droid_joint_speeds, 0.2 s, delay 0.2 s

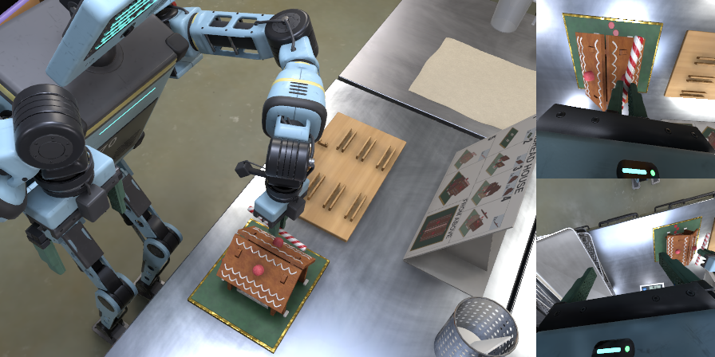R joints 170 55 -102 100 -52 115 -129, 379 -311 427, 1 0 -100, 0 100 0, 110. L joints 134 9 -104 80 111 -83 58, 522 7 176, -1 0 -100, 15 99 0, 11. Torso joints 420. Base. Camera 767 -546 1045, -29 57 -77, 85 52 7

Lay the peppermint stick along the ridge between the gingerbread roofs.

[0.01, -0.01, 0.01, -0.01, 0.00, 0.01, 0.00, 0.00, -0.06, -0.12, -0.06, -0.13, 0.00, 0.04, 0.10, 0.93, -0.004, 0.000, 0.000, 0.00]
